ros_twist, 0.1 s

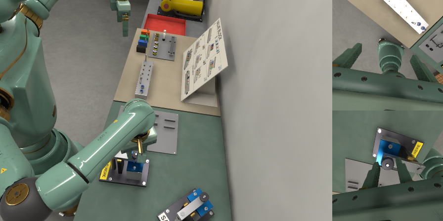R 488 -314 1007, -1 0 -100, -96 -27 1, 36. L 466 240 1146, 0 0 -100, 17 -98 0, 110. Base. Camera 447 -652 1653, 20 61 -76, 98 -16 13

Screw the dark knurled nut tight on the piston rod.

right_twist: {linear: {x: 0.000, y: 0.000, z: 0.000}, angular: {x: -0.01, y: 0.02, z: 2.14}}
right_gripper: {position: 0.036}
left_twist: {linear: {x: 0.000, y: 0.000, z: 0.000}, angular: {x: 0.00, y: 0.00, z: 0.00}}
left_gripper: {position: 0.110}
cmd_vel: {linear: {x: 0.000, y: 0.000}, angular: {z: 0.00}}
